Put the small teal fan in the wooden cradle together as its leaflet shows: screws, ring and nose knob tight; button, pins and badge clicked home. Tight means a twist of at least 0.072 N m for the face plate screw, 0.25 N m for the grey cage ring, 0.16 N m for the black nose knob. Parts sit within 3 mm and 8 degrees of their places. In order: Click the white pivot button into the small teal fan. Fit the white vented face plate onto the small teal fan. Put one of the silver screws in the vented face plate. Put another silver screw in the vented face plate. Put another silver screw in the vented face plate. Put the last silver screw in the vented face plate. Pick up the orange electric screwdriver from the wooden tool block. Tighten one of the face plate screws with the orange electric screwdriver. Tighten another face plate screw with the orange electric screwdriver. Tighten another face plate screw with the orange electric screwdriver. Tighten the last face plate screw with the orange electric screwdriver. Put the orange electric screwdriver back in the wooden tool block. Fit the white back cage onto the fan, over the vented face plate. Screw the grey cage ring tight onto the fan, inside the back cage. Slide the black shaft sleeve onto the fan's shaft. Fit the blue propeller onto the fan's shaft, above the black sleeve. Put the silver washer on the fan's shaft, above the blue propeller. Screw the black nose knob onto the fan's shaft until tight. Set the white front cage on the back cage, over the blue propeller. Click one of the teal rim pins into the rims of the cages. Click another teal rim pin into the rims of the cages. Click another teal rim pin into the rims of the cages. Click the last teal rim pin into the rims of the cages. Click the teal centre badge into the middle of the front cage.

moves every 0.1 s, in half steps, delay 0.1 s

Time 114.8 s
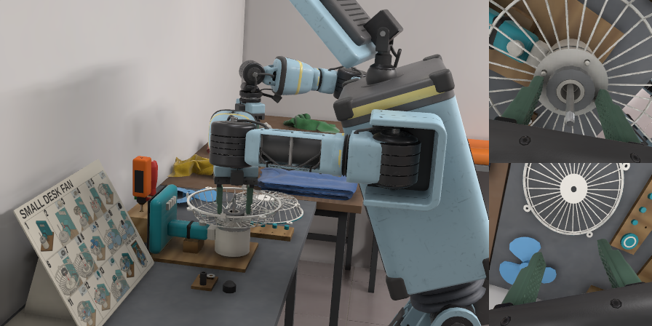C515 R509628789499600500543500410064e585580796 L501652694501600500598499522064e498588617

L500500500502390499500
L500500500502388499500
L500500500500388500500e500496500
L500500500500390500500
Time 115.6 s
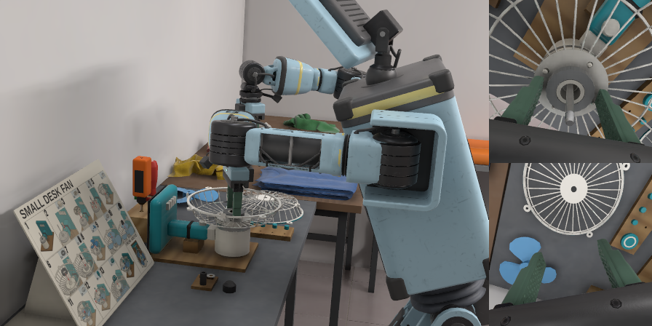C515 R509628789499600500543500410064e585581796 L501653694500600500471500596064e498587617

hold
hold
L500500500500500500485
hold
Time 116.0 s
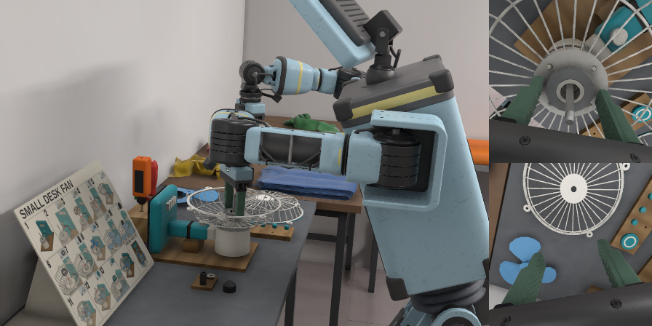C515 R509628789499600500543500410064e585581796 L501652694500600500461500592064e498587617

hold
hold
L500500500500526500500
L500500500500570500494
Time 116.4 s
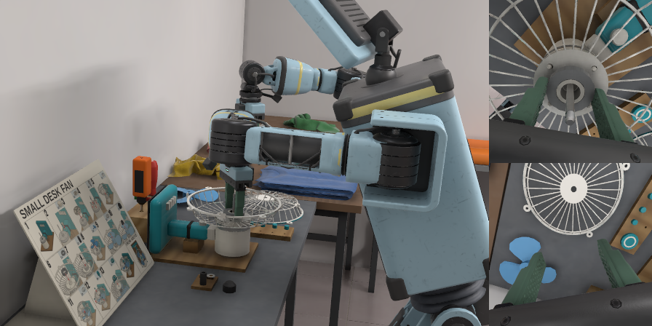C515 R509628789499600500543500410064e585581796 L501652694500600500463500593054e498587617

L500500500500600500500e499502498
L500500500500610500500
L500500500500612500500e500500500
L500500500500612500500
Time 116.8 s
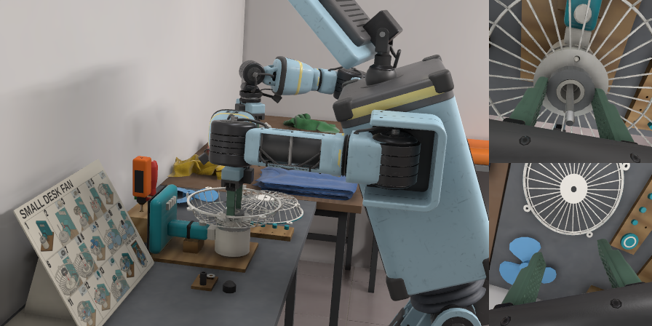C515 R509628789499600500543500410064e585581796 L501653694500600501535499594054e498587617

L500500500500612500500
L500500500500612500500e501498502
L500500500500612500500
L500500500500612500500
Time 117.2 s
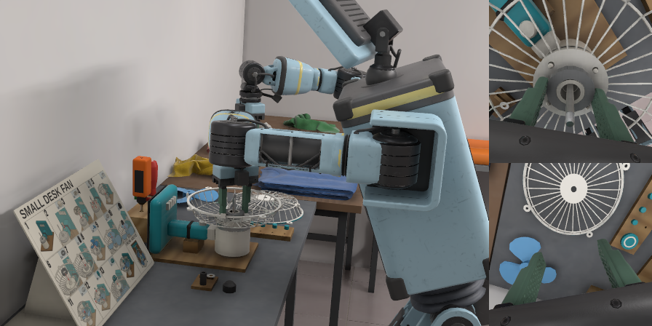C515 R509628789499600500543500410064e585581796 L501653694501600501593499536054e498588617

L500500500500612500500e501500502
L500500500500612500500
L500500500500612500500
L500500500500612500500e499498504
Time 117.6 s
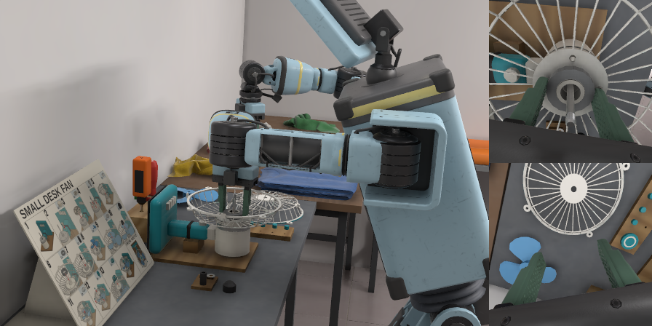C515 R509628789499600500543500410064e585580796 L501653694501600501589499455054e498588617

L500500500500612500500
L500500500501612502500
L500500500501612502500
L500500500500612500500e501496502
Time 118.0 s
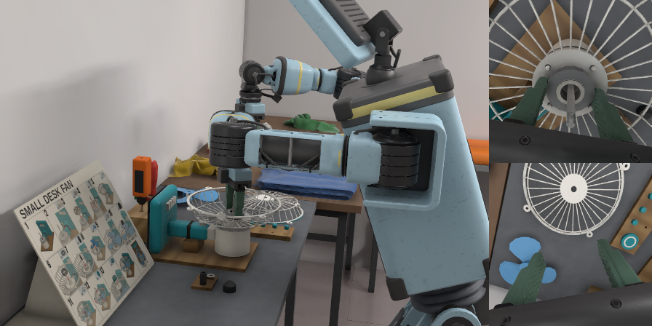C515 R509628789499600500543500410064e585581796 L501653694501600500526500403054e498588617

L500500500500610500500
L500500500500612500500
L500500500500616500500e501500502
L500500500500616500500
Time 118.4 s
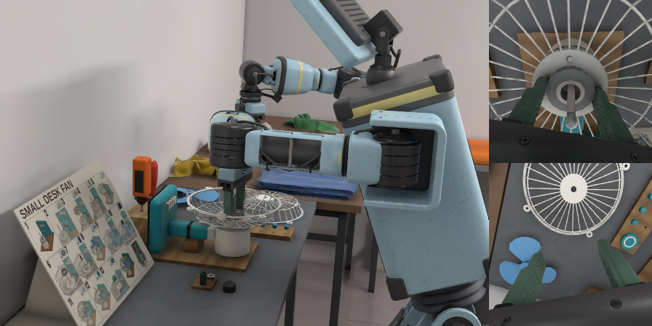C515 R509628789499600500543500410064e585581796 L501653694501600501447501415055e498588617

L500500500500590500500
L500500500500548500500
hold
hold
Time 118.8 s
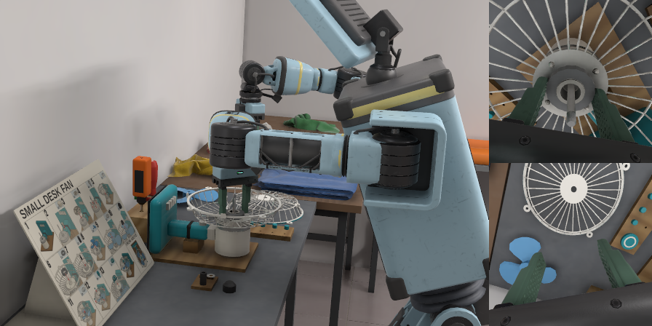C515 R509628789499600500543500410064e585580796 L501653694501600500412501452055e498589617

L500500500500524500500
L500500500500542500500
L500500500500530500500
L500500500500512500500
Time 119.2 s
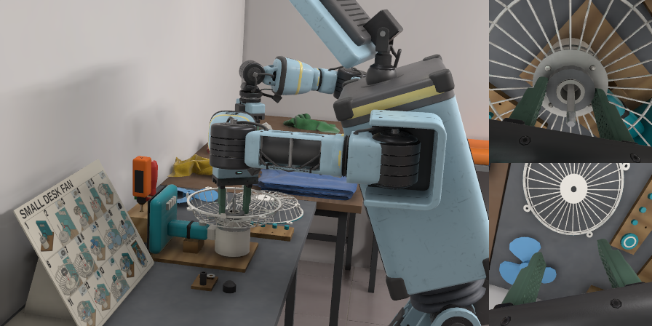C515 R509628789499600500543500410064e585580796 L501653694501600500405501468055e498589617

hold
hold
L500500500500506500510
hold
hold
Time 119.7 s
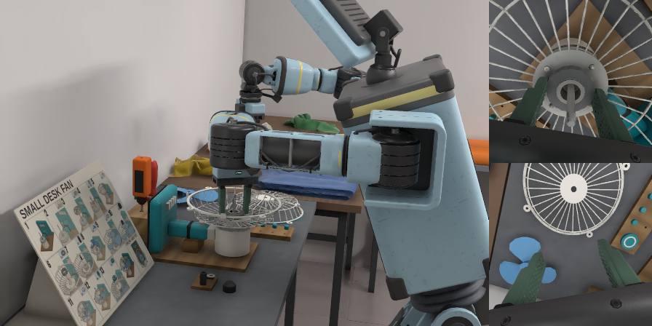C515 R509628789499600500543500410064e585580796 L501653694501600500405501469055e498589617

hold
L500488500e499486498
L500468500
L497448490500490500500
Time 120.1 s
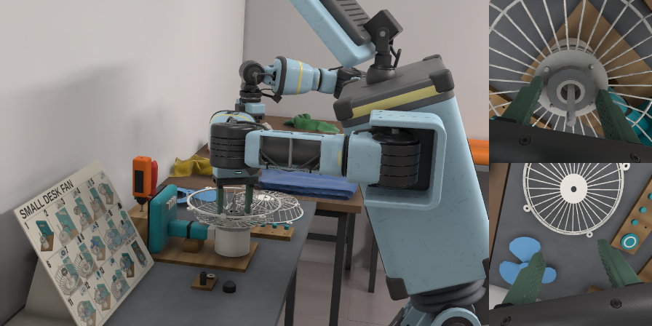C515 R509628789499600500543500410064e585580796 L501652694501600500404501471064e498588617

L492436475500472500500
L486434456500454500500
L480438437500436500500e488458439
L476456426500422500500e488466426
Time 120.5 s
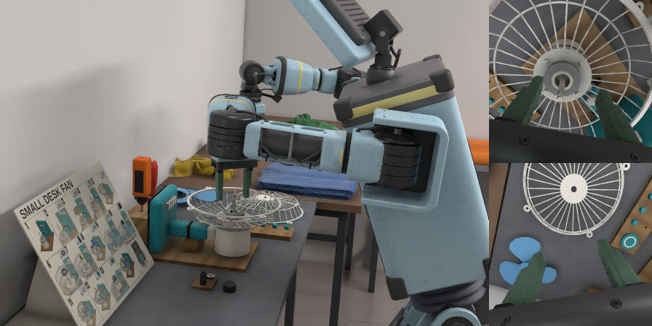C515 R509628789499600500543500410064e585580796 L500639689500600501411501453064e496581611

L473482418499414498500e491482421
L473506416499410498500e494496418
L473518416500408500500e498502417
L473532418500412500500e500512424
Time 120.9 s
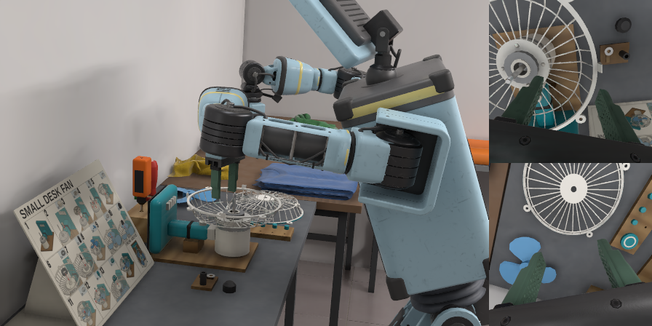C515 R509628789499600500543500410064e585580796 L494634672500600501456501410064e494576594

L474542420499416498500e504516427
L476554428499422498500
L480568437500432500500
L483572449498444501500
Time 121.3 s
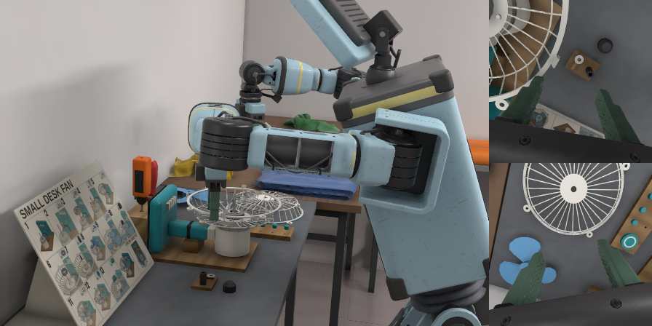C515 R509628789499600500543500410064e585581796 L488643655501600501518501402064e495580578

L488570458497454499500
L490558470500466500500
L494540481500480500500
L497520490500490500500
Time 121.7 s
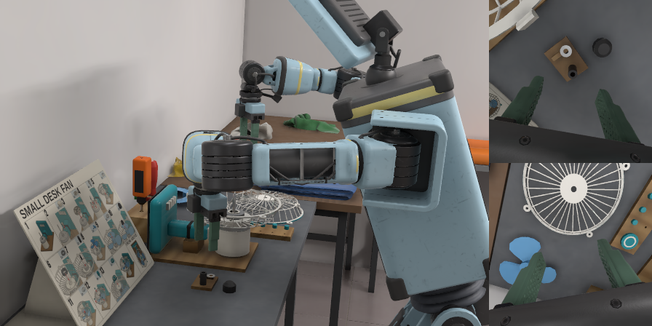C515 R509628789499600500543500410064e585581796 L485658646501600501551500414064e496588570

hold
hold
L500500500
hold
L500510500500500500466
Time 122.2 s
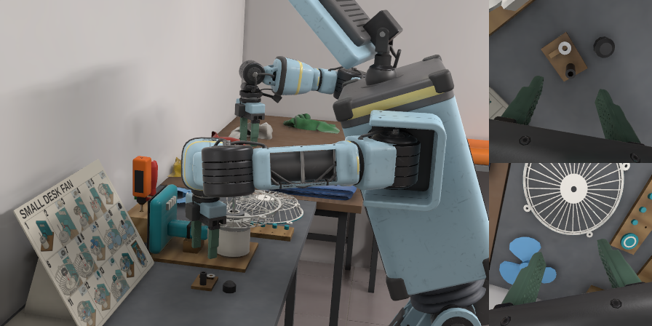C515 R509628789499600500543500410064e585581796 L485660645501600501555500417064e497589569

L500526500e499506504
L500542500
L500550500
L501552502
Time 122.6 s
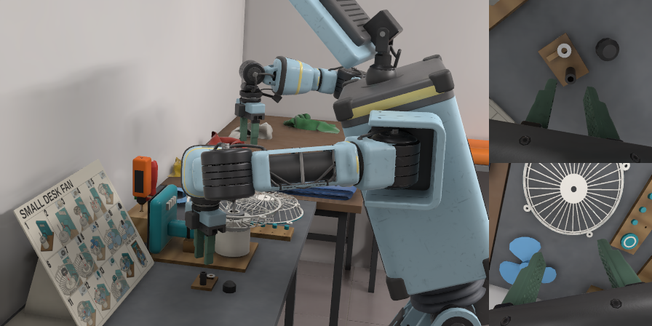C515 R509628789499600500543500410064e585581796 L485667645501600501555500417030e497591570

L500548500
L500534500
hold
L500502500
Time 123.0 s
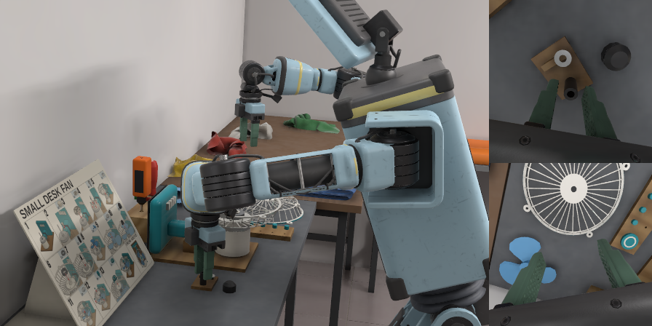C515 R509628789499600500543500410064e585581796 L485676645501600501555500417030e497597571

hold
hold
L500500500500500500477
hold
hold
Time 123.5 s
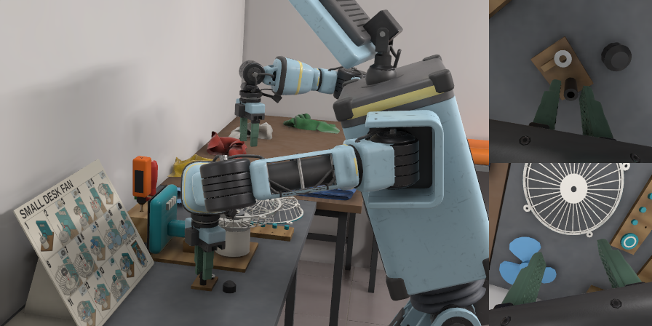C515 R509628789499600500543500410064e585581796 L485676645501600501555500417017e497597572

hold
L500490500
L500470500
L500454500
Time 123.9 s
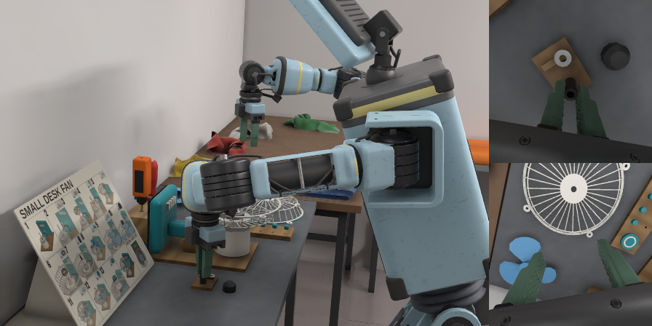C515 R509628789499600500543500410064e585581796 L485674645501600501555500417015e497597571

L500452500e498468494
L502444506
L506426519
L511412534
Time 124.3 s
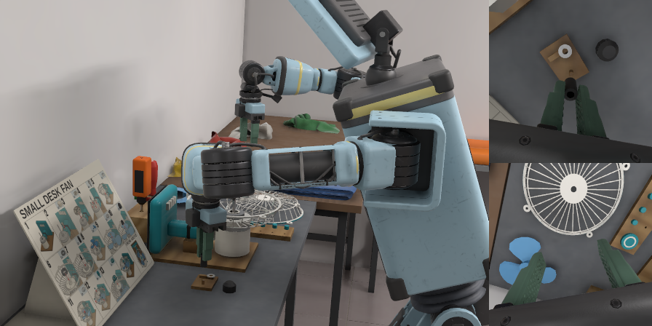C515 R509628789499600500543500410064e585581796 L485662645501600501555500417015e496590570

L516408548
L519408557e493450549
L520410563e495448556
L524422572e496456566
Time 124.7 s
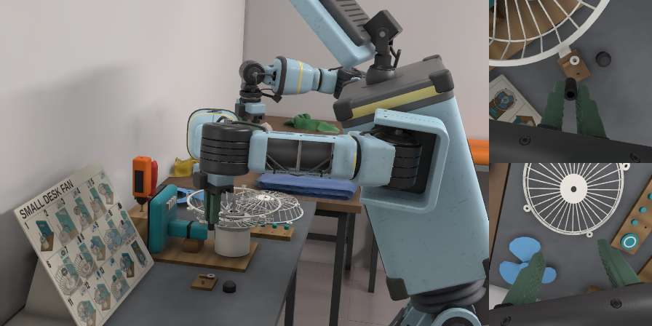C515 R509628789499600500543500410064e585581796 L489642656501600500555500416015e495581577

L528442586
L532456597
L534464603
L532474597e513484592
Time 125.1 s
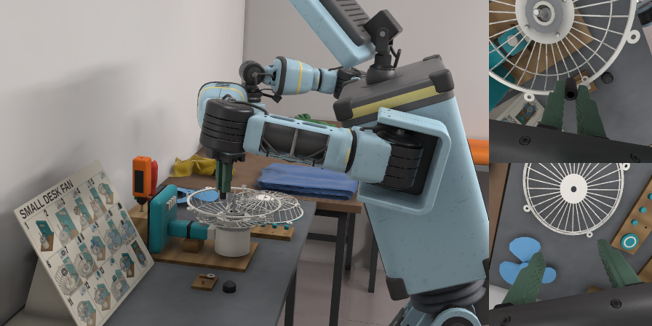C515 R509628789499600500543500410064e585581796 L495630675501600500555500416015e495574595

L529482587e517486585
L522490568e516496568
L515498546e512500542
L506500523
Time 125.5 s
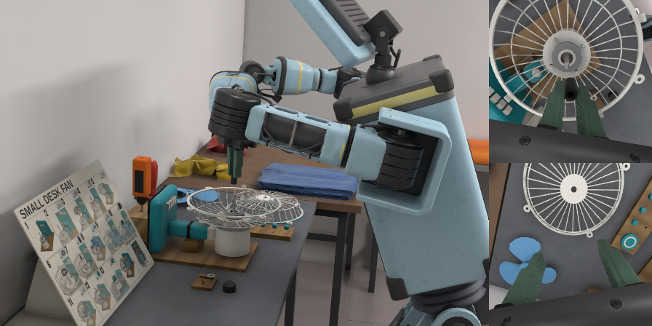C515 R509628789499600500543500410064e585581796 L501626692501600500555499416015e498571613

L502502508
hold
hold
hold
L500524500
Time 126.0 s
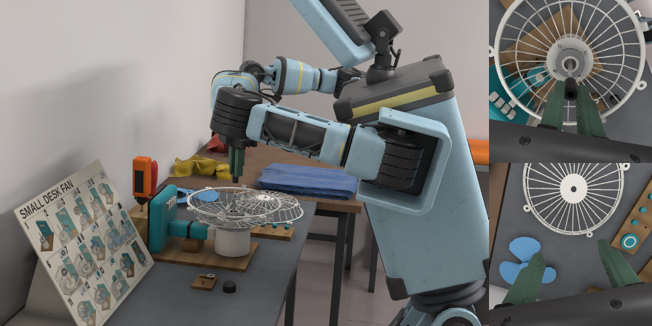C515 R509628789499600500543500410064e585581796 L502627694501600500555500416015e499571616

L500544500
L500542500
L500528500
L500534500
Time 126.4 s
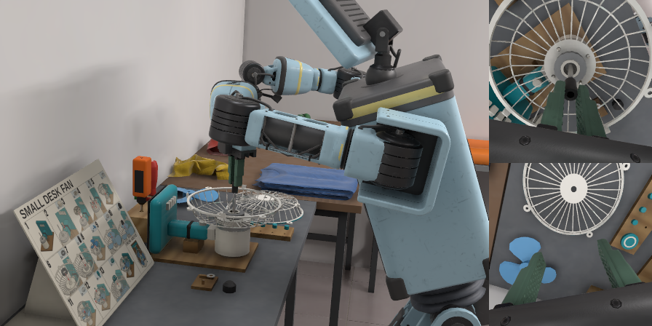C515 R509628789499600500543500410064e585581796 L502634694501600500555500416015e498575616

L500548500
L500562500e499526503
L499586498497500499500
L500558500
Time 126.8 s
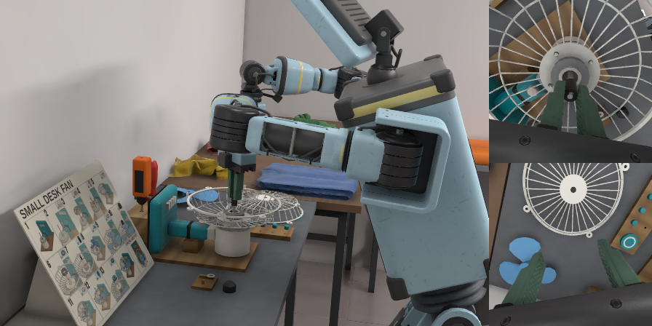C515 R509628789500600500543500410064e585580796 L502645694501600501555500417015e498580617

L500528500
L500510500
hold
hold
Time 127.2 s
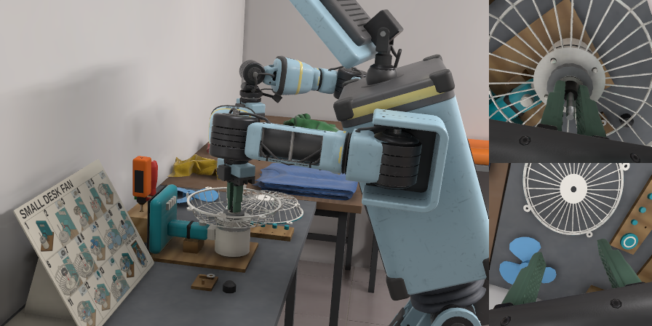C515 R509628789499600500543500410064e585580796 L502651694501600500555499417015e498584618

R500500500500500500488 L500500500500500500517
hold
R500500500
hold
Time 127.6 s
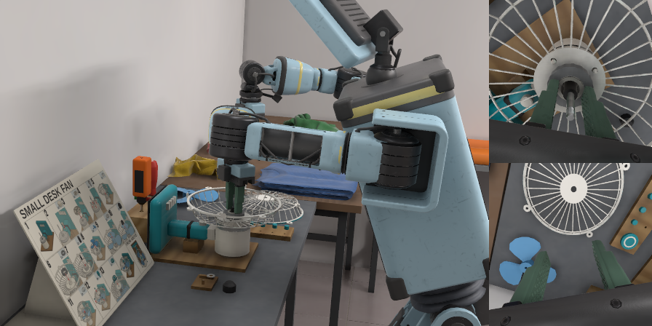C515 R509628789499600500543500410052e585580796 L502651694501600500555499417032e498584618

R498504501 L500496500
R487518504 L500476500
R473536507 L499454498500502500500
R459554509 L498438482500506500500
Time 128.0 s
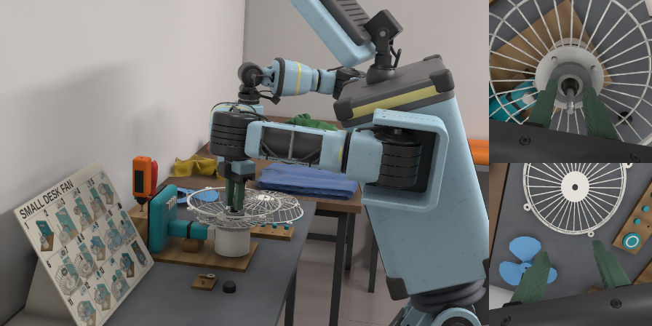C515 R507630789499600500543500410052e584581796 L502647694501600500555499416032e498583617

R449566512 L498432461500510500500
R447572513 L497444434500516500500e487464435
R447572513 L496462411500524500500e486472412
R446570514 L494478399499528498500e489486401
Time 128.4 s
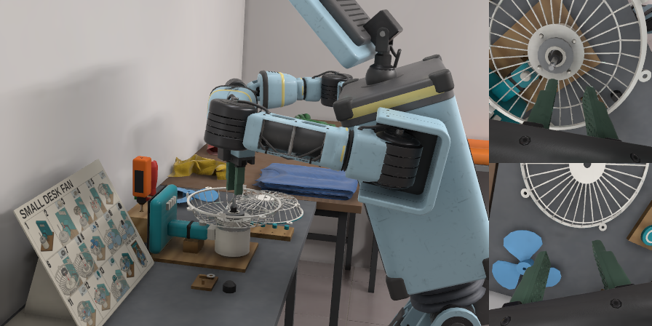C515 R496645792500600500543500410052e575584794 L501635683500600500546500411032e496576608

R446568514 L495486394499528498500e495490394
R451564512 L495488394500528500500
R459554511 L495488394500528500500
R471538507 L496490396498528501500
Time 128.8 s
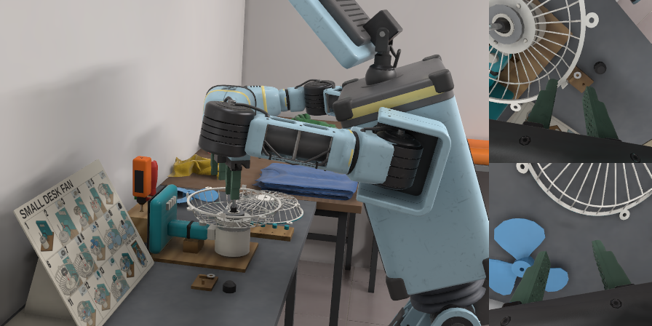C515 R485659795500600499543500410052e562590788 L500631661500600501527501404032e495573586

R482524504 L497490396497528499500
R492510502 L497490394499528498500e531502395
L495490394500528500500e540498397
L495488394500528500500
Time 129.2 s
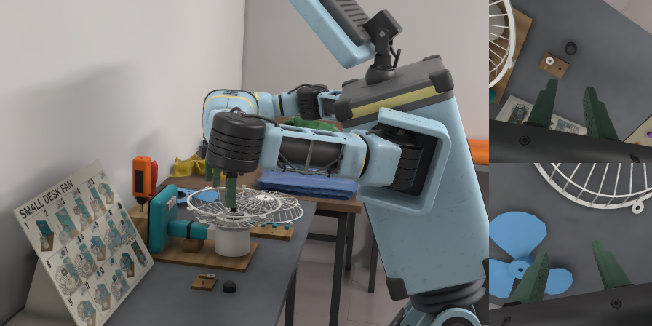C515 R482663796500600500543500410052e557593785 L498629638500600501506501400032e500574563

R500500500 L496490398500528500500
L497496406497526499500
L497500421497522499500
L497502444500516500500
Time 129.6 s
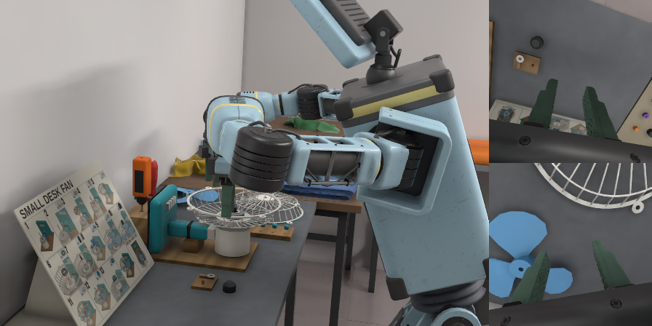C515 R482663795499600500543500410052e557593785 L497627617500600501485501401032e510576542

L498506467500508500500
L499504485
hold
hold
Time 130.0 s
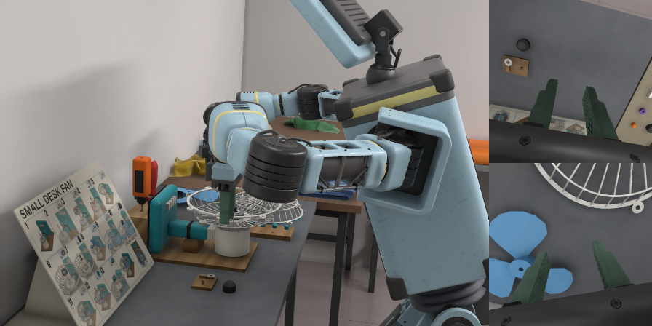C515 R482663796499600500543500410052e557593785 L497628610500600501480501402032e516578535

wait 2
B504498500
L500500500500502500500 B514491500
B527483500
B538476500
